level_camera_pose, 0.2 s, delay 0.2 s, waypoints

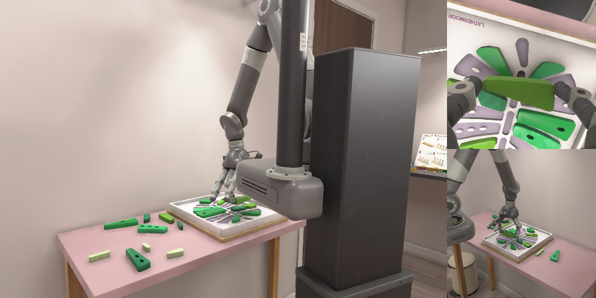R 72 299 1061, 12 99 -11, -63 -1 -78, 90, tips 0 -62 177, 30 126 156, 0 51 178, -30 126 155. Base. Camera 1259, 0 12 99, 100 -1 0
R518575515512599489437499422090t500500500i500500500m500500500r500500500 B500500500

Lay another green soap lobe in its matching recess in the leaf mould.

R506585508515599494470499405074t500504500m500494500
